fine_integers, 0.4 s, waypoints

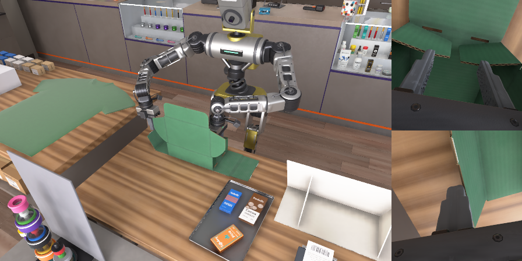R 451 -278 78, 0 13 -99, 2 99 13, 0. L 449 85 87, 1 -1 -100, 100 -2 1, 56. Base. Camera 1355 516 892, -70 -42 -58, -48 87 -4
45079,-27818,7772,390,31327,2076,0,44859,8460,8671,22329,21888,89,5609,0,0,0

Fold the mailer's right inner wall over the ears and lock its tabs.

45259,-23220,7318,363,31116,4380,0,44846,8736,7653,22329,21962,57,5739,1,3,-2
